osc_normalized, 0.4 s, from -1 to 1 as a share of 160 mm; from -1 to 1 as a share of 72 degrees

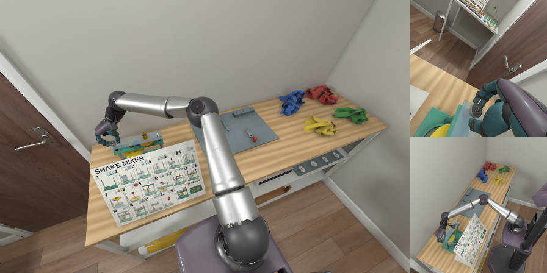R 633 343 227, 0 -3 -100, 16 99 -2, 28, tips 15 26 125, 24 69 125, 6 68 125, -10 41 66, -22 39 60. Base. Camera 16 125 832, 61 -25 -75, -37 -93 0

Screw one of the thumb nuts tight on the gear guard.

[0.002, 0.006, 0.001, 0.002, 0.000, 0.079, 0.59, 0.001, 0.020, 0.000, 0.001, -0.001, 0.001, 0.000, -0.011, 0.001, 0.000, 0.000, 0.000, 0.000, 0.000, 0.000, 0.000, 0.000, 0.000]
